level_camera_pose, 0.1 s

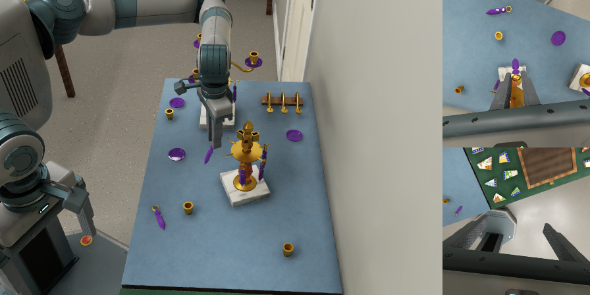R -258 641 383, 0 100 0, -50 0 -87, 128. L -16 858 881, 0 100 0, -39 0 92, 21. Base. Camera 1821, 0 71 71, 100 0 0
R436660346500600500450500413128 L496714470500600500461500592021 B500500500

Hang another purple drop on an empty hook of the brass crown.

L498722466500600500467501594020
